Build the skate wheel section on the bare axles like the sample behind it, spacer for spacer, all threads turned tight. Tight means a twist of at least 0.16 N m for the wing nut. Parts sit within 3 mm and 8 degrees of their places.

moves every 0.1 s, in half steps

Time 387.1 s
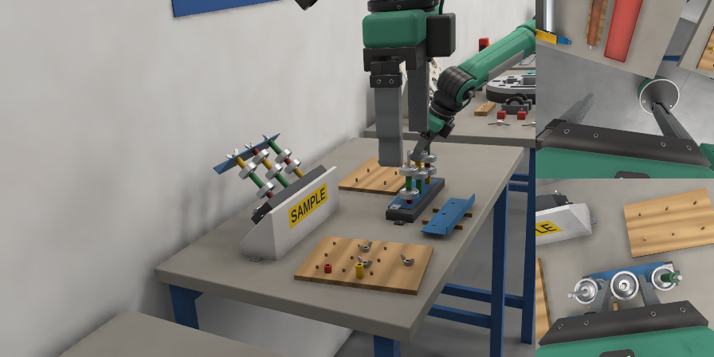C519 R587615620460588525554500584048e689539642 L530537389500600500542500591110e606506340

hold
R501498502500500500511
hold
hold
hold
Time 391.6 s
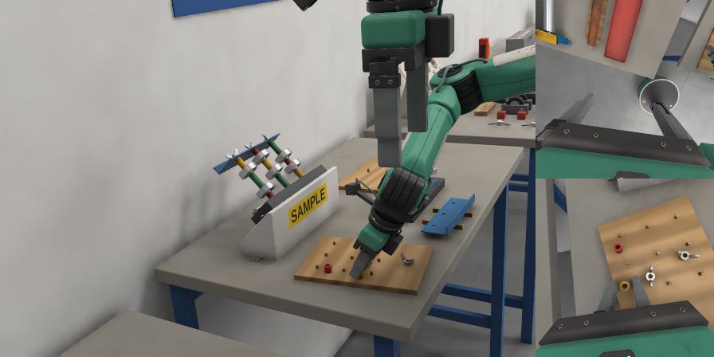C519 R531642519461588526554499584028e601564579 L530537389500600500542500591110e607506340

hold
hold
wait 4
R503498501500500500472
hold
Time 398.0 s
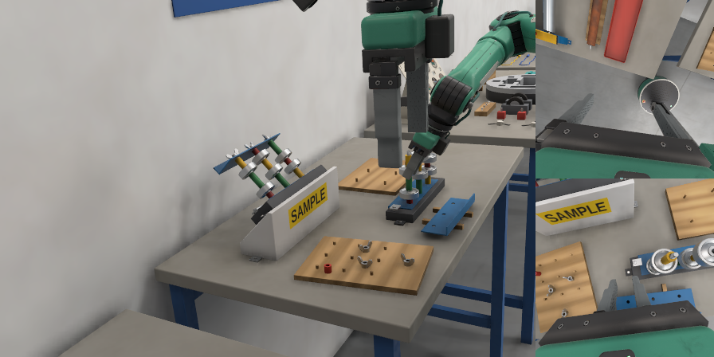C519 R570614580461588525554500584028e654543635 L530537389500600500542500591110e606506340

R413522416
R415522416
R415522416e395526426
R411522417e402520422
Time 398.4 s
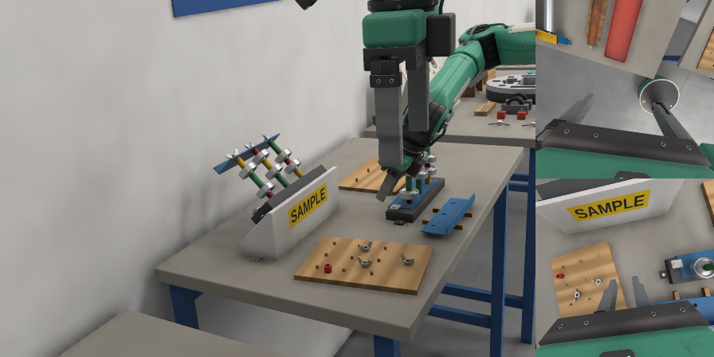C519 R553619564461588525554500584028e630548621 L530537389500600500542500591110e607506340

R411524417e408520416
R412524419
R413522418
R413522418
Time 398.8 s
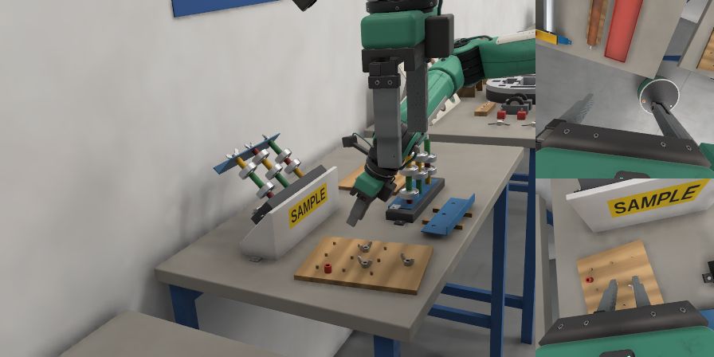C519 R532625544461589525554500584028e612553602 L530537389500600500542500591110e607506340

R414522420
R420518427
R440514443
R462508466
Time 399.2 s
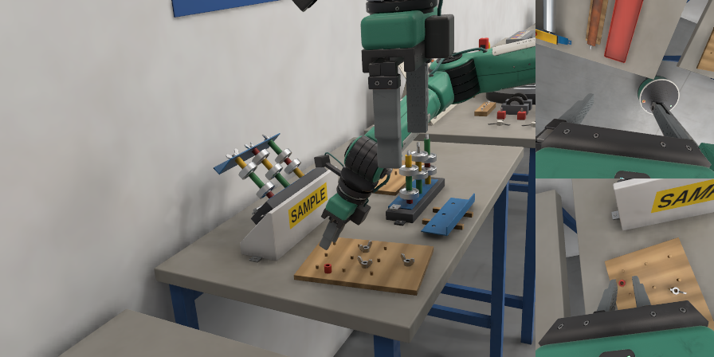C519 R516629529461589525554500584028e601558582 L530537389500600500542500591110e607506340

R483502486
hold
hold
hold
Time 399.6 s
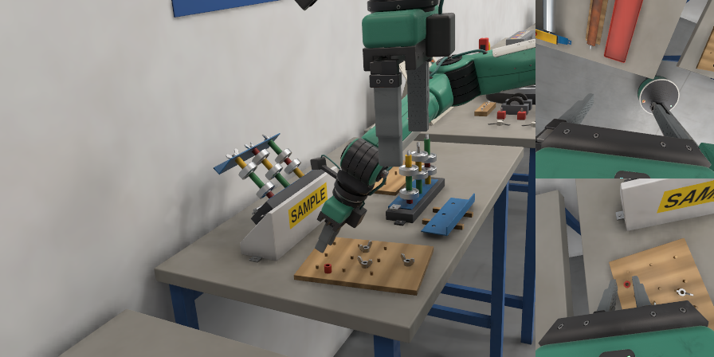C519 R515630528461588525554500584028e600559579 L530537389500600500542500591110e607506340

R503510501
R503524503
R505542503
R503552503e499524484
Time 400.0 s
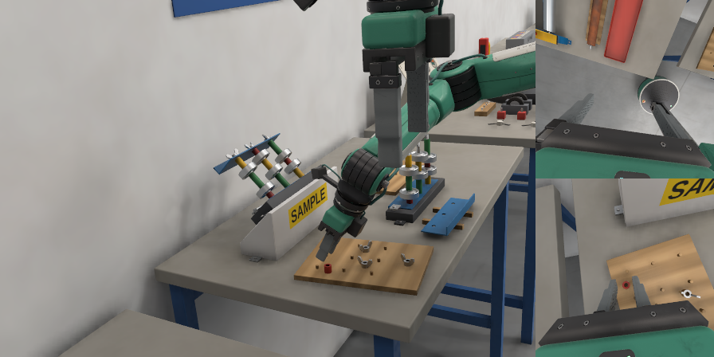C519 R515636529461589525554500584028e600562578 L530537389500600500542500591110e607506340

R503546501
R503530501
R504514501
hold
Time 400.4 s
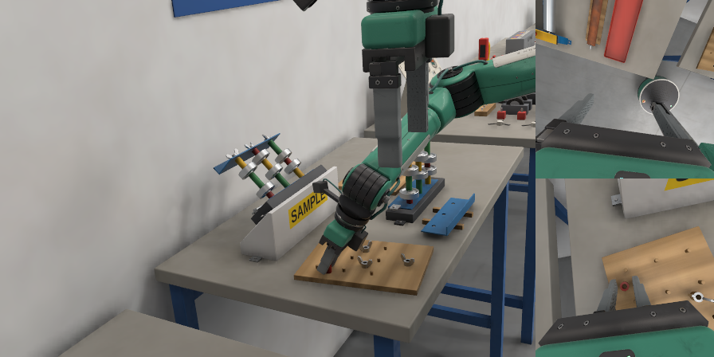C519 R515642529461588525554500584028e601565576 L530537389500600500542500591110e607506340

hold
R503498501
R503498501500500500472
hold
hold
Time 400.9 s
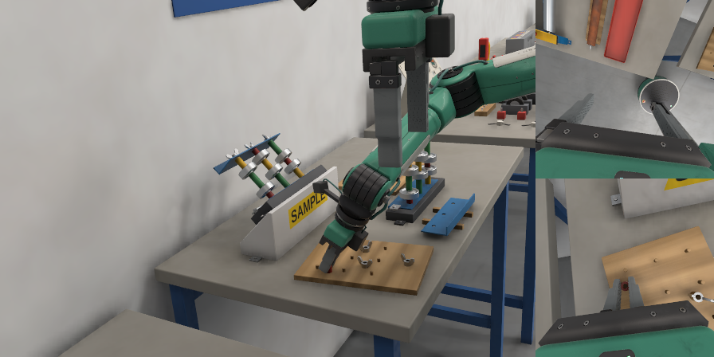C519 R515642529461588525554500584014e601565577 L530537389500600500542500591110e607506340

hold
R503494501
R503478501
R503456503
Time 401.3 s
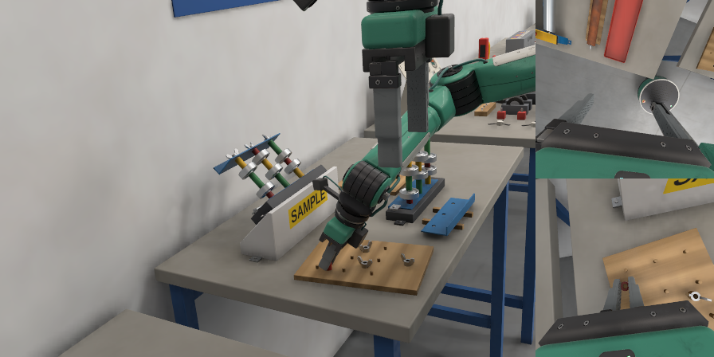C519 R515640529461588525554500584014e601564577 L530537389500600500542500591110e607506340

R509426510
R520406523
R543412549
R566432576
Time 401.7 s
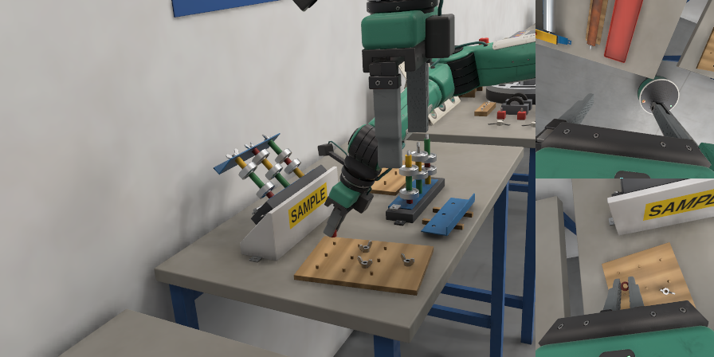C519 R521623536460588525554500584014e603555587 L530537389500600500542500591110e607506340

R579446592
R583454598e565464599
R586458599e574466596
R588458598e581466590
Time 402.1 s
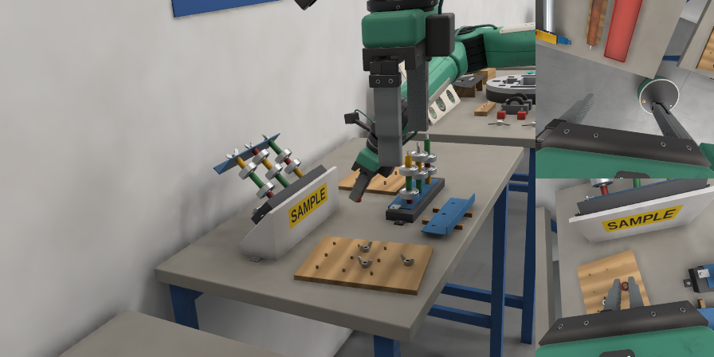C519 R536614553460588525553501584014e617547609 L530537389500600500542500591110e607506340

R588458598e590468587
R586460599e597470581
R586460601
R586460601
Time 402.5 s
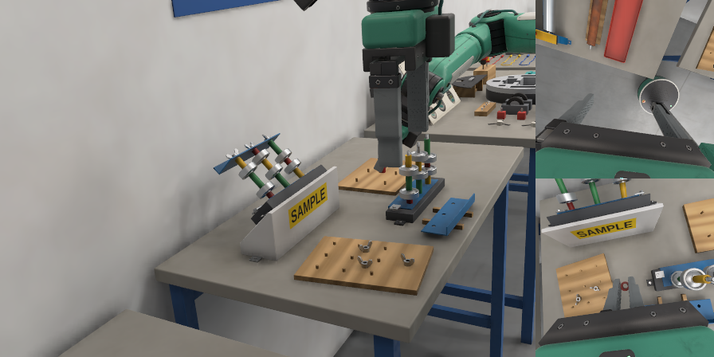C519 R556604577460588525553501585014e638541627 L530537389500600500542500591110e606506340

R586464601
R588474600e622482550
R589482602e631486543
R589490602e634498533
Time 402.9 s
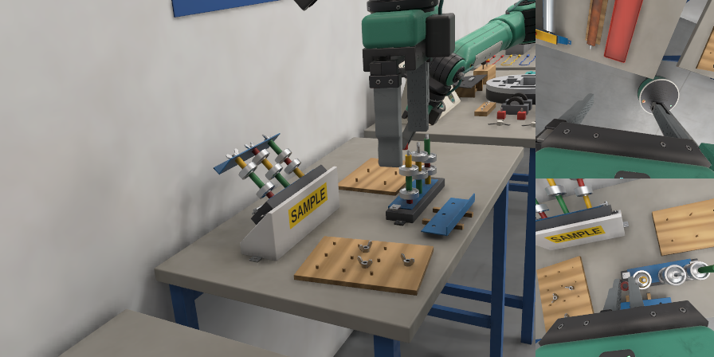C519 R572599595460588525553500585014e665537639 L530537389500600500542500591110e606506340

R586498601e635502523
R581500596e630502514
R565502572e595504504
R542498548
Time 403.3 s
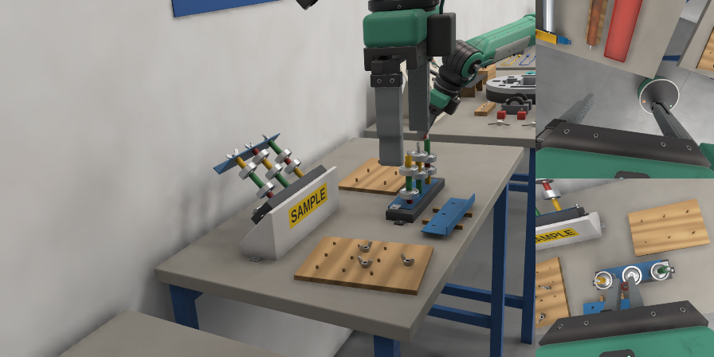C519 R589599616460588525554501584014e692538642 L531537389500600500542500591110e606506340

R520498523
hold
hold
hold
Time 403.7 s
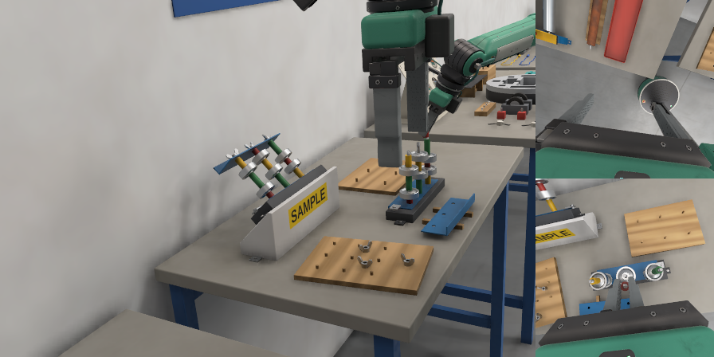C519 R591599617461588525554500584014e696538642 L530537389500600500542500591110e606506340

hold
hold
R495502504
R487504511
R481506514
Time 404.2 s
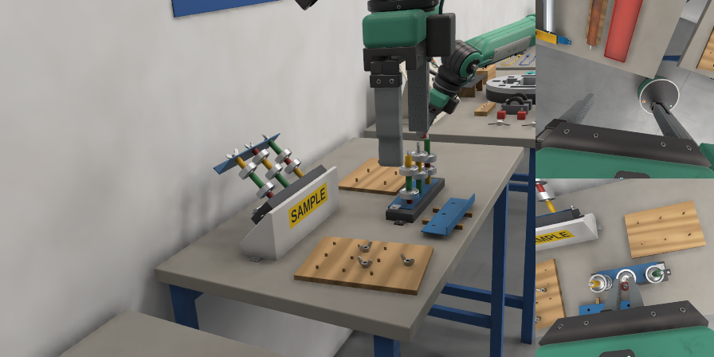C519 R589600619461589525554500584014e694538642 L530537389500600500542500591110e606506340

R485506511
R492510507501500502500
R497514503
R501518502
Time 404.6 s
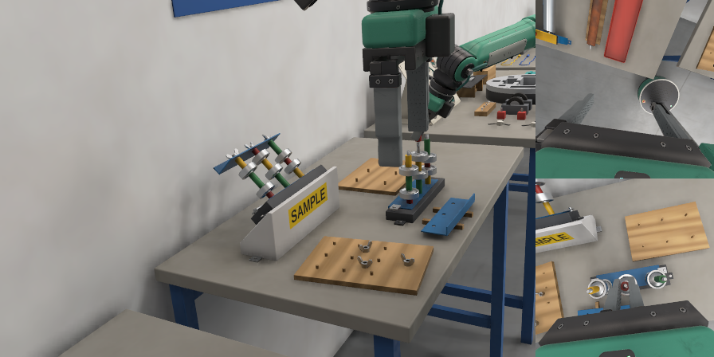C519 R586602620460588525554500584014e693539642 L530537389500600500542500591110e606506340

R502522499
R502530499
R502536499
R503526501
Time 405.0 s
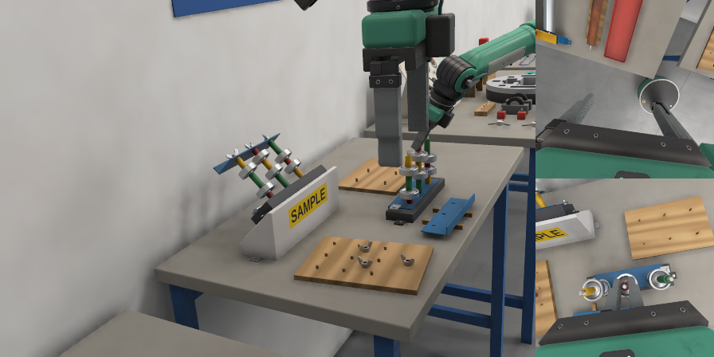C519 R586609620460588525554500584014e691541642 L530537389500600500542500591110e606506340

R502510499
hold
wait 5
R502500499
hold
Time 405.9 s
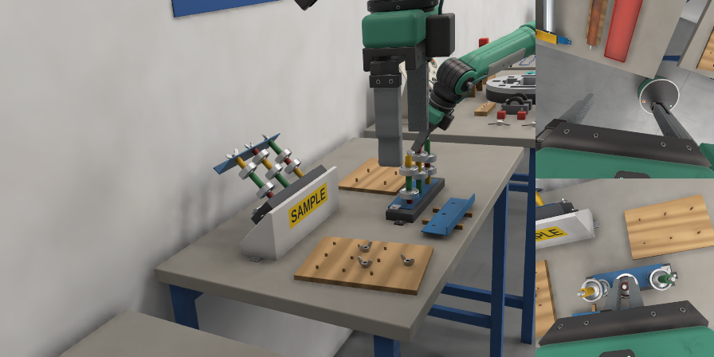C519 R586610620460588525554500584014e691542642 L530537389500600500542500591110e606506340

hold
R502500499500500500540
R502500499500500500540
R503500501500500500540
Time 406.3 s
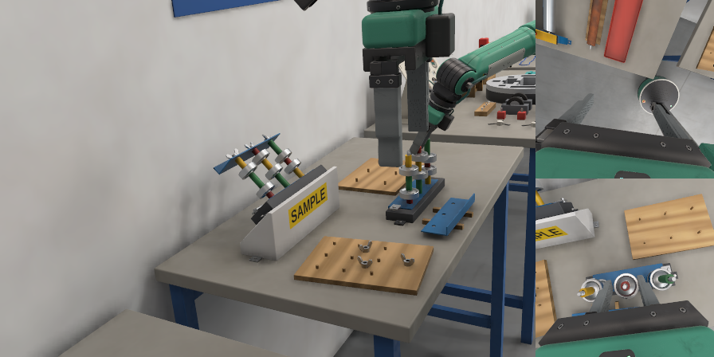C519 R586610620460588525554500584054e691542642 L530537389500600500542500591110e606506340

R503500501500500500536
hold
hold
R508496498
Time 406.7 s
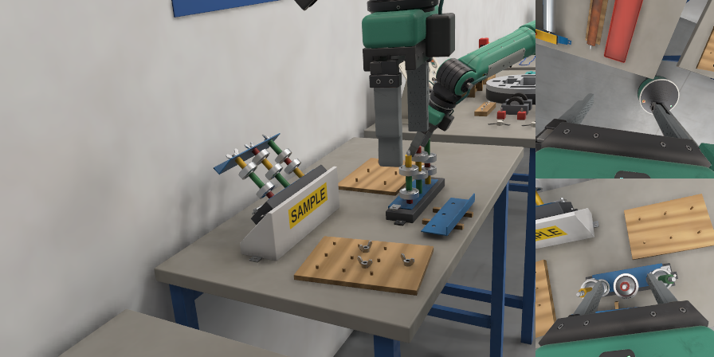C519 R586610620460588525554500584082e691542642 L530537389500600500542500591110e606506340

R514492491
R528486483
R544478474e527488500
R548484458496488495500
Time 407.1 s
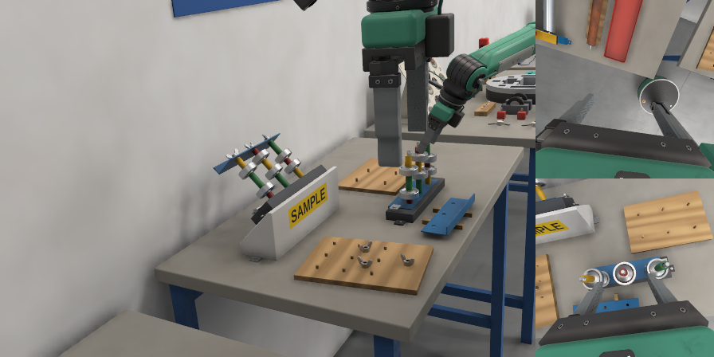C519 R593607616460588525553500585082e695541642 L530537389500600500542500591110e606506340

R538502440491468484500
R523524426488442470500
R510540417490416461500
R503546415495400458500e408496500
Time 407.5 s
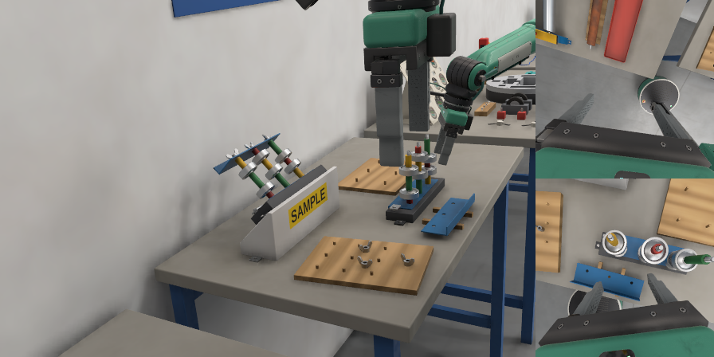C519 R597612602472596506516499599082e691540642 L530537389500600500542500591110e606506340

R503548417503396455500e381494494
R504548432509394462500
R503554451509394476500
R504550474505406490500
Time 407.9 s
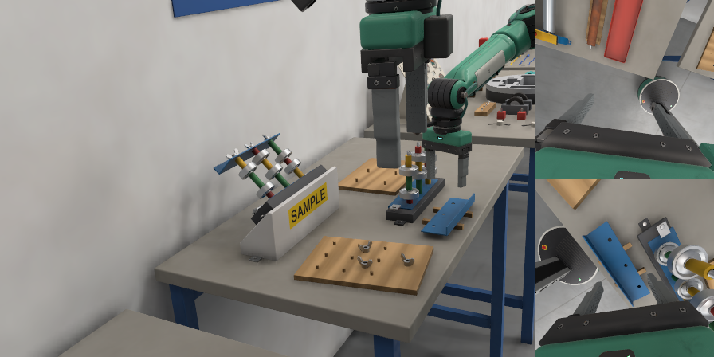C519 R597624586500600500436500576082e669541640 L530537389500600500542500591110e606506340

R505538490501426497500e473506494
R504520499501454502500e489500497
R503506501501480502500
hold
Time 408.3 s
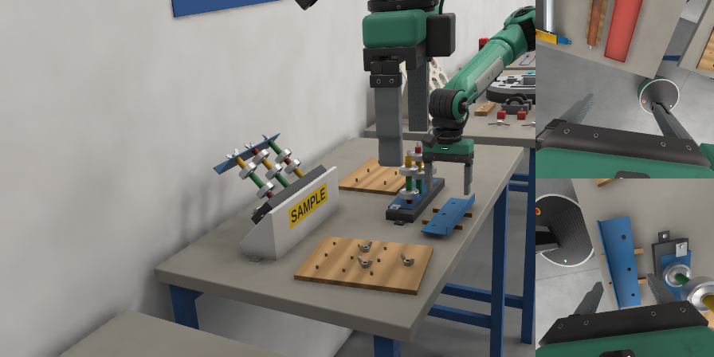C519 R597628586500600500416500555082e666542639 L530537389500600500542500591110e606506340

R501498502
hold
hold
hold
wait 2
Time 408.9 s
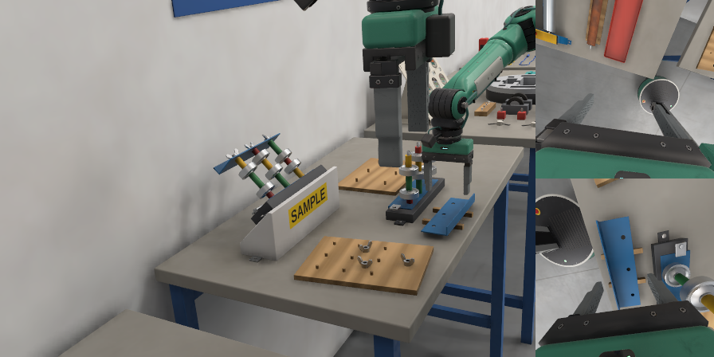C519 R597628586500600500416500555082e666542639 L530537389500600500542500591110e606506340

R506518500
R508540500500502500500
R508560498
R506568498
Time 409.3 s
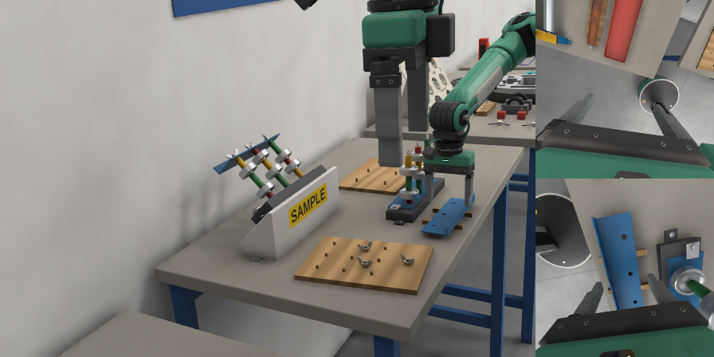C519 R598638586500600500417500556082e665545639 L530537389500600500542500591110e606506340

R504562499
R502546499
R503524501
R503508501
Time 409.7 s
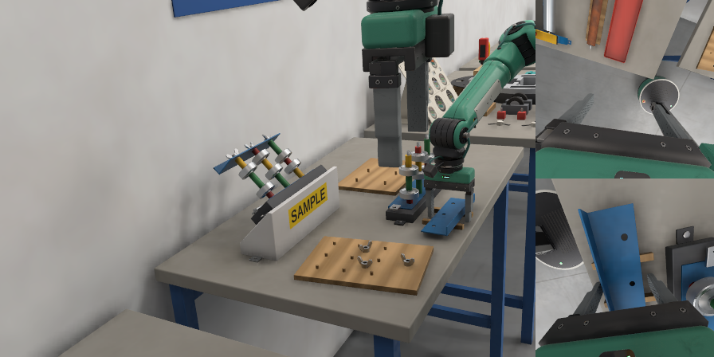C519 R598646586500600500417500556082e663551638 L530537389500600500542500591110e606506340

hold
hold
R502498499500500500460
R502498499500500500460
R502498499500500500460
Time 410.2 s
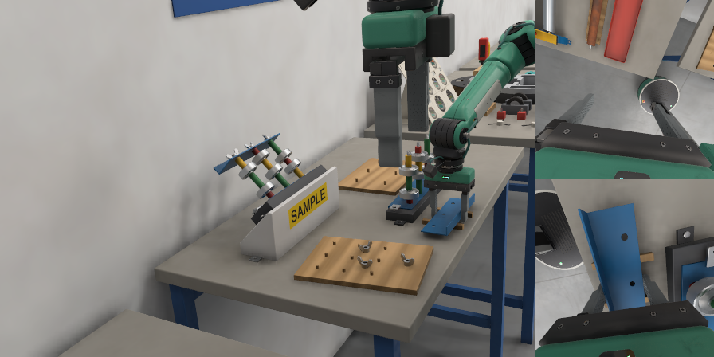C519 R598647586500600500417500556063e663551638 L530537389500600500542500591110e606506340

R503498501498500501490
R503496501500500500490
R503482501500500500490
R502460499e503478503
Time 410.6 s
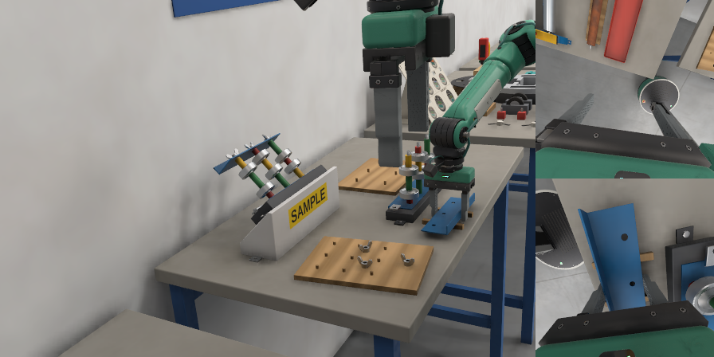C519 R598646586500600500417500556063e663550638 L530537389500600500542500591110e606506340

R502428499e511460507
R503402501
R503388501
R503382501500504500500
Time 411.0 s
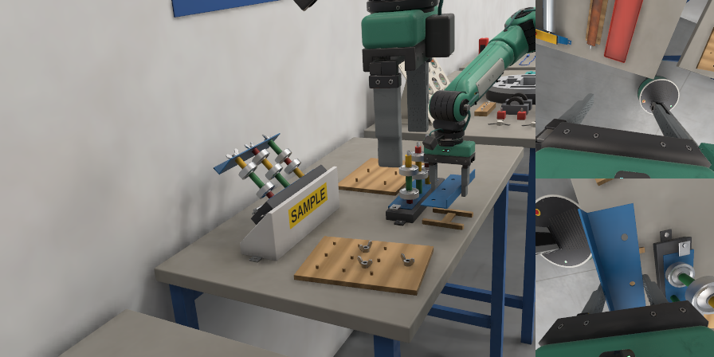C519 R598627586500600500417500556063e667541640 L530537389500600500542500591110e606506340

R503384501500522500500
R503390503500544500500e518452503
R503414516500572500500e520462502
R503444530500594500500e524480503
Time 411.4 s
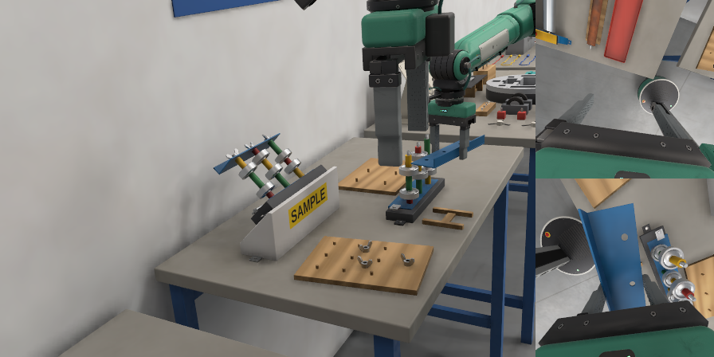C519 R598604587499600500438500579063e672532640 L530537389500600500542500591110e606506340

R506476538499604498500e524494503
R504490539500606500500e520500502
R505498536500604500500e520500502
R505498536500604500500
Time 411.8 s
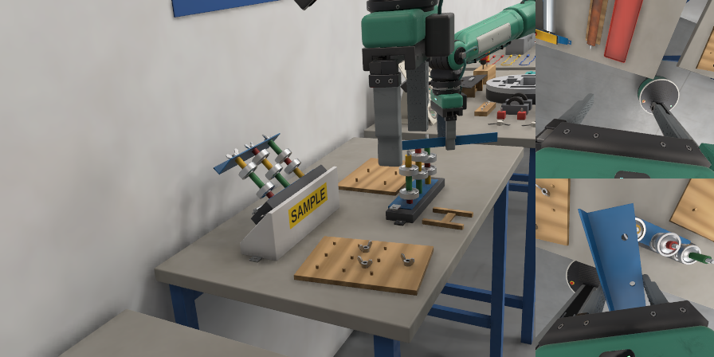C519 R599601595500600500511500599063e678531641 L530537389500600500542500591110e606506340

R507498536502606499500
R505498536502606499500
R504500534500604500500e515500502
R505498536500604500500e515498502
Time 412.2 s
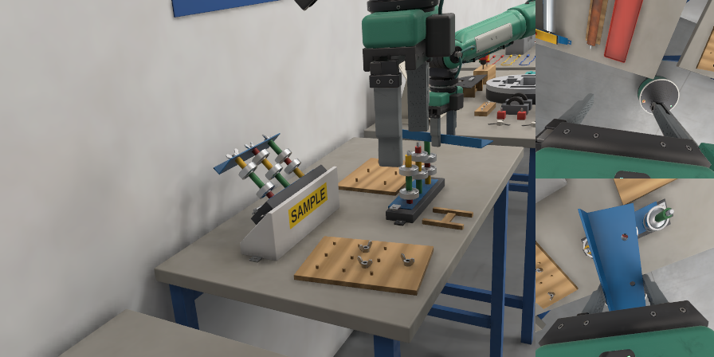C519 R599601601500600500571500571063e682532642 L530537389500600500542500591110e606506340

R505498536500604500500e515500502
R505498536500606500500e515504502
R506498532500606500500e515502502
R506498527500602500500e508500500
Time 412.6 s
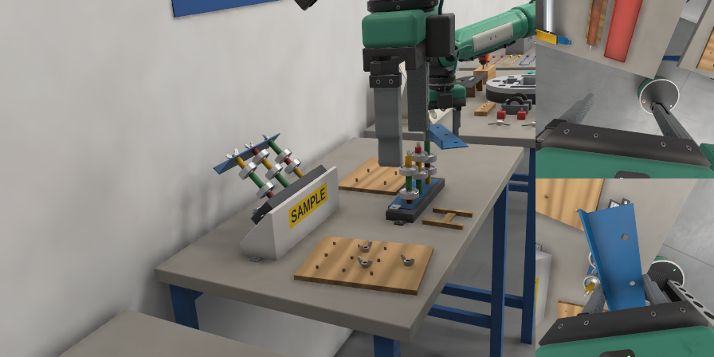C519 R600601609500600500600500501063e686533642 L530537389500600500542500591110e606506340

R503498516500584500500
R502498506500560500500
R502498499500532500500
hold
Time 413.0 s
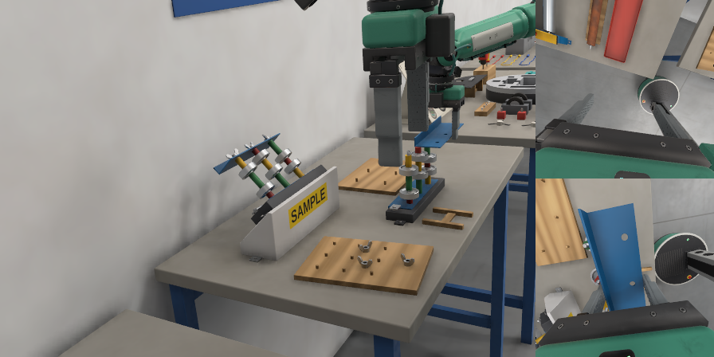C519 R600601612500600500585500447063e687533642 L530537389500600500542500591110e606506340

R502498499500502500500
hold
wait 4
R501496497
hold
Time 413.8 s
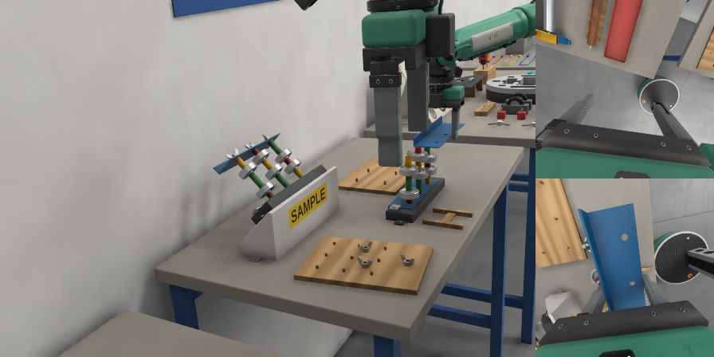C519 R600602612500600500584500446063e686533642 L530537389500600500542500591110e606506340

hold
hold
R490498507
R476500516
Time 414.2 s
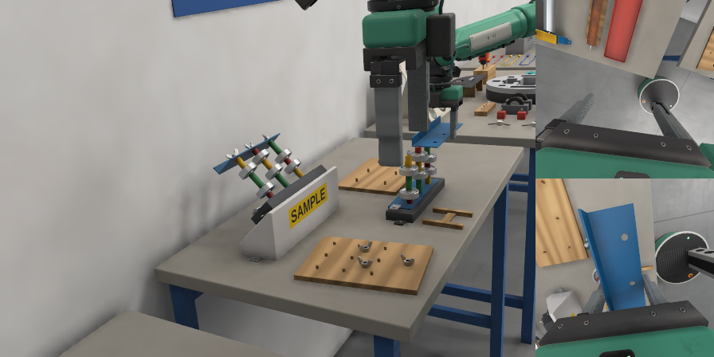C519 R598601612500600500584500446063e686533642 L530537389500600500542500591110e606506340

R460502525
R453504530
R452506528
R460506525e463496495
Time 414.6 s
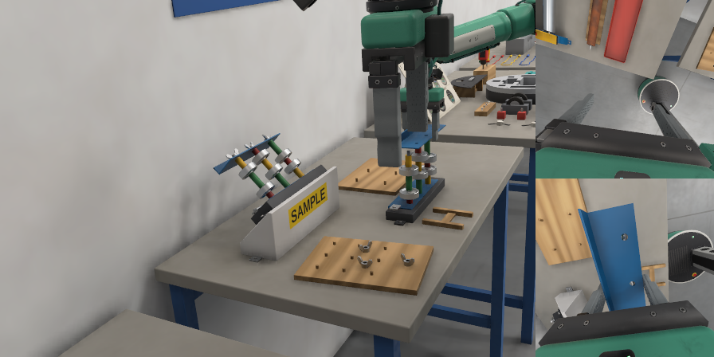C519 R589603618501600499584499446063e678533641 L530537389500600500542500591110e606506340

R472508519
R483508512
R493510504
R499510503
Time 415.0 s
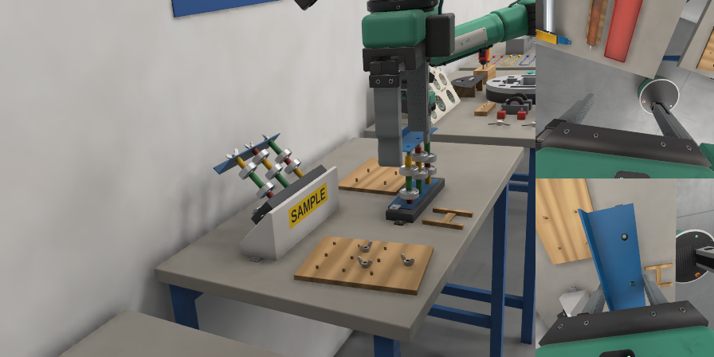C519 R584605620500600500584500446063e673533641 L530537389500600500542500591110e606506340

R503512501
R503512501
R504512499
R502514499
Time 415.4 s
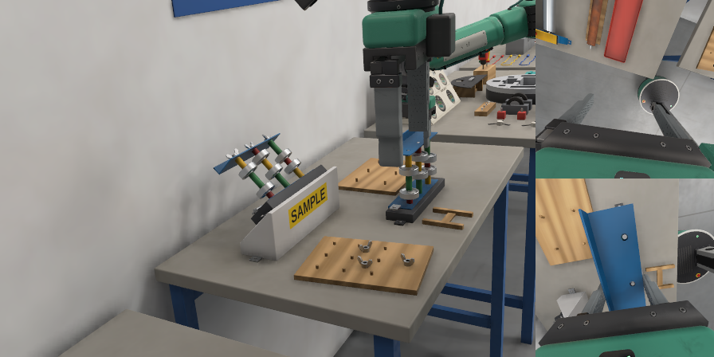C519 R585608621500600500584500446063e673534641 L530537389500600500542500591110e606506340

R502512499
R502506499
hold
hold
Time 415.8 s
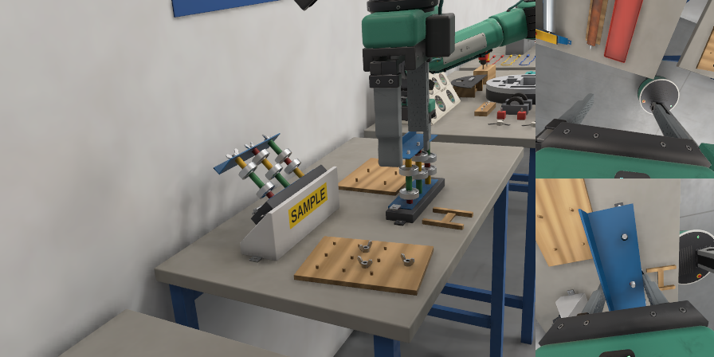C519 R584610621500600500584500446063e673535641 L530537389500600500542500591110e606506340

R503500501501500502511
hold
hold
hold
R502494499
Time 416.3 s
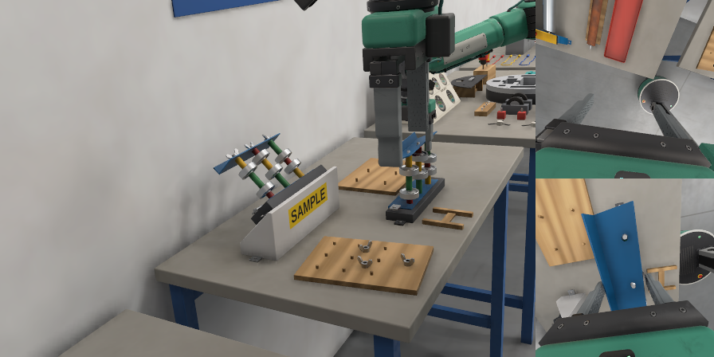C519 R584610621500600500584500447074e673535641 L530537389500600500542500591110e606506340

R502480499
R501460497500498500500
R498444482500492500500
R491436459500484500500
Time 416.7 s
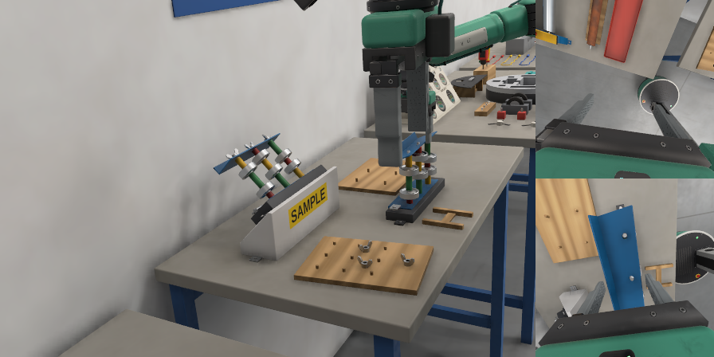C519 R584603619500600500586500449074e673533641 L530537389500600500542500591110e606506340

R482458422500474500500e459476490
R473482393500468500500
R467498376499464498500
R467502376500462500500
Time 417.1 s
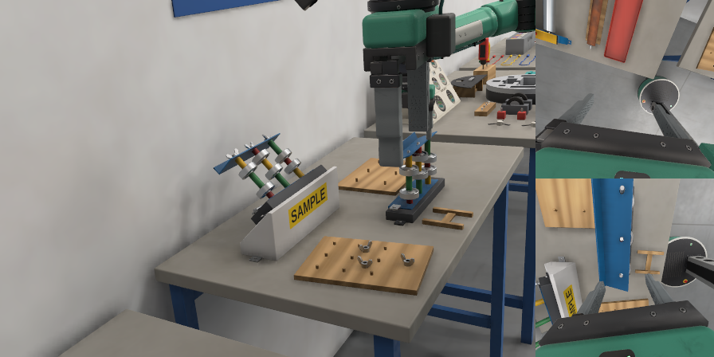C519 R578597599500600500595500469074e661529637 L530537389500600500542500591110e606506340

R470510377498462501500
R470520379498462501500e411506463
R472538385498464501500e406510454
R473556389500464500500
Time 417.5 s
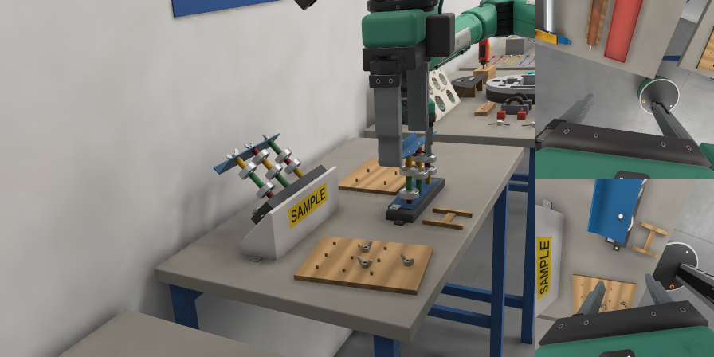C519 R571602573500600500600500496074e643530630 L530537389500600500542500591110e606506340

R473564393500462500500
R473564395498462501500
R475564395499464503500
R476564396499464503500
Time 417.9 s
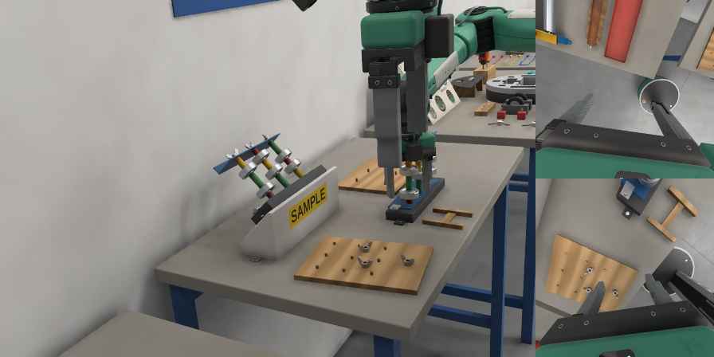C519 R565616550500600500597500523074e625538617 L530537389500600500542500591110e606506340

R474562397498462501500e427536427
R476558405500464500500 Le499492503
R483542426501470502500
R491528452499478503500
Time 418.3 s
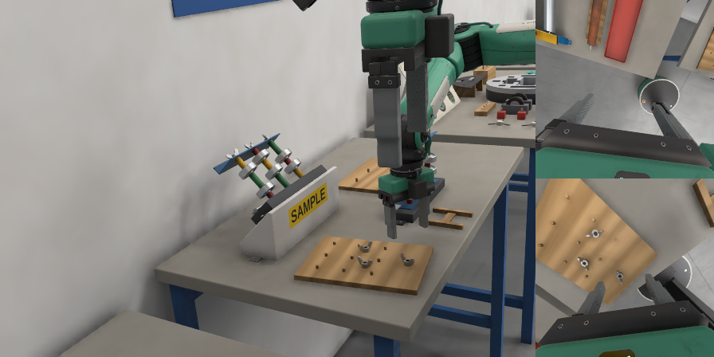C519 R560628530501600501588499547074e611545602 L530537389500600500542500591110e607505340

R496512480
hold
R503498501500500500500
hold
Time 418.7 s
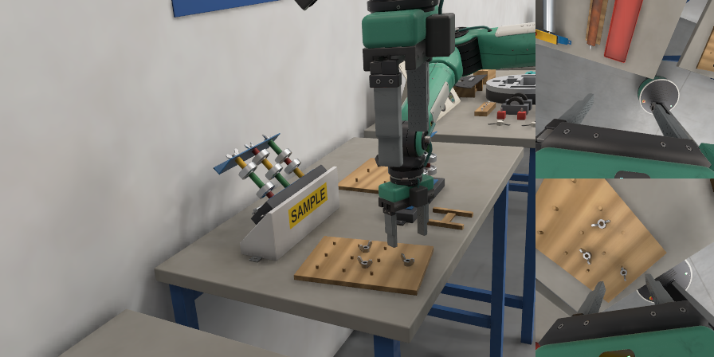C519 R559630528500600500586500551074e610546600 L530537389500600500542500591110e607505340

R502500499500500500460
R502510499500498500460
R502522499500498500460
R502542499500498500477
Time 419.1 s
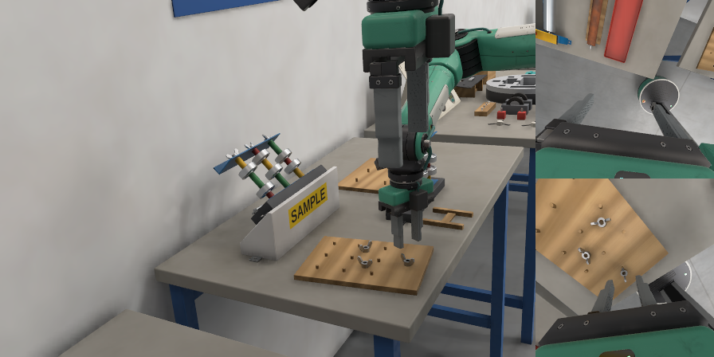C519 R559633527500600500585500552033e609548599 L530537389500600500542500591110e607505340

R500554500501498502500
R501548502
R503532501498498501500
R503516501
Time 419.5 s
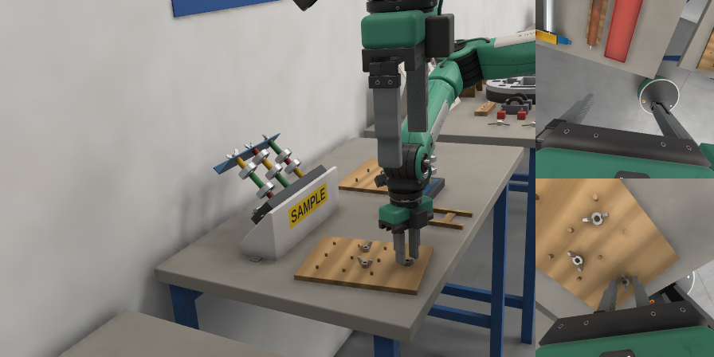C519 R558643527500600500585500553028e609554598 L530537389500600500542500591110e607505340

R503504501500500500500
hold
hold
hold
